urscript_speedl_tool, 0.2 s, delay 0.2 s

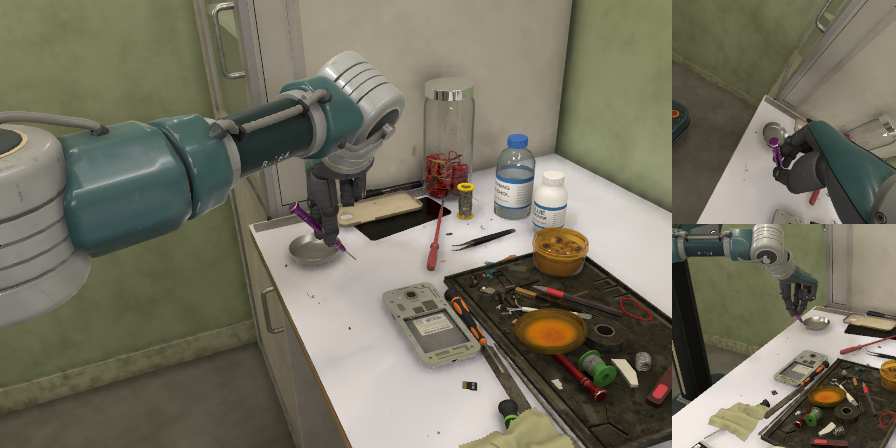R -38 356 618, -4 100 0, -20 0 98, 3, tips 16 37 125, 25 55 126, 6 56 125, -10 42 60, -22 40 54. Camera 447, -4 49 87, 100 8 0

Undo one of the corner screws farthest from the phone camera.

speedl(in_tool([-0.033, -0.090, -0.002, -0.29, 0.77, 0.86]), a=5)
rq_move(255)
set_thumb([0.000, 0.000, 0.000])
set_index([0.000, 0.000, 0.000])
set_middle([0.000, 0.000, 0.000])
set_ring([0.000, 0.000, 0.000])
set_little([0.000, 0.000, 0.000])
